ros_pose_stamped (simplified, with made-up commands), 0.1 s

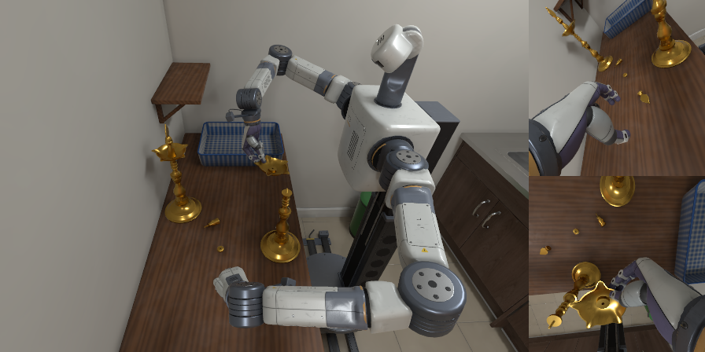R 421 -45 1104, -55 56 -62, 50 -38 -78, 0, tips 14 40 125, 24 52 126, 6 54 125, -10 43 56, -22 42 51. L 499 404 996, 2 -4 -100, -32 94 -4, 62, tips 15 -8 124, 24 -85 126, 6 -86 125, -10 -40 66, -22 -39 59. Base. Camera 476 770 1721, -6 -76 -64, -100 5 4
right_pose: {position: {x: 0.4205, y: -0.0451, z: 1.1043}, orientation: {x: -0.817, y: -0.379, z: 0.147, w: 0.409}}
right_gripper: {position: 0.0000}
right_thumb: {thumb_x: 0.0143, thumb_y: 0.0401, thumb_z: 0.1248}
right_index: {index_x: 0.0235, index_y: 0.0525, index_z: 0.1256}
right_middle: {middle_x: 0.0057, middle_y: 0.0545, middle_z: 0.1247}
right_ring: {ring_x: -0.0103, ring_y: 0.0430, ring_z: 0.0558}
right_little: {little_x: -0.0218, little_y: 0.0415, little_z: 0.0513}
left_pose: {position: {x: 0.4992, y: 0.4044, z: 0.9961}, orientation: {x: -0.165, y: 0.986, z: -0.021, w: 0.007}}
left_gripper: {position: 0.0624}
left_thumb: {thumb_x: 0.0148, thumb_y: -0.0082, thumb_z: 0.1241}
left_index: {index_x: 0.0238, index_y: -0.0854, index_z: 0.1256}
left_middle: {middle_x: 0.0064, middle_y: -0.0857, middle_z: 0.1252}
left_ring: {ring_x: -0.0097, ring_y: -0.0403, ring_z: 0.0659}
left_little: {little_x: -0.0215, little_y: -0.0388, little_z: 0.0593}
base: {forward: 0.0000, left: 0.0000, turn_left: 0.000}

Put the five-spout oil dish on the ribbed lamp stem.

right_pose: {position: {x: 0.4086, y: -0.0331, z: 1.1405}, orientation: {x: -0.820, y: -0.367, z: 0.154, w: 0.412}}
right_thumb: {thumb_x: 0.0180, thumb_y: 0.0602, thumb_z: 0.1168}
right_index: {index_x: 0.0208, index_y: 0.0418, index_z: 0.1210}
right_middle: {middle_x: 0.0053, middle_y: 0.0464, middle_z: 0.1210}
right_ring: {ring_x: -0.0106, ring_y: 0.0434, ring_z: 0.0555}
right_little: {little_x: -0.0212, little_y: 0.0406, little_z: 0.0521}
left_pose: {position: {x: 0.4989, y: 0.4045, z: 0.9962}, orientation: {x: -0.165, y: 0.986, z: -0.021, w: 0.007}}
left_gripper: {position: 0.0622}
left_thumb: {thumb_x: 0.0148, thumb_y: -0.0084, thumb_z: 0.1241}
left_index: {index_x: 0.0237, index_y: -0.0855, index_z: 0.1256}
left_middle: {middle_x: 0.0064, middle_y: -0.0859, middle_z: 0.1252}
left_little: {little_x: -0.0210, little_y: -0.0391, little_z: 0.0594}
base: {forward: 0.0000, left: 0.0001, turn_left: 0.000}
